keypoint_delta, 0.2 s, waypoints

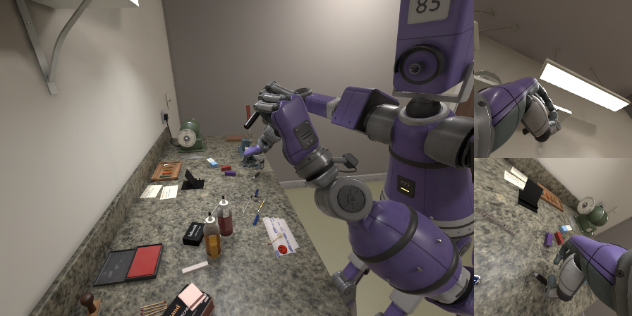R 60 457 892, 10 98 14, -86 1 52, 14, tips 17 27 106, 17 68 108, 6 43 74, -10 40 66. L 41 75 423, -59 -16 79, 15 94 30, 0, tips 20 -37 106, 19 -53 107, 6 -45 63, -11 -44 56. Camera 503, -2 41 91, 100 4 0

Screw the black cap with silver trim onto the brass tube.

R506515507504498504497497509t500499500m500500500r500500500 L500500500t499494498i502508493m500500499r500500499
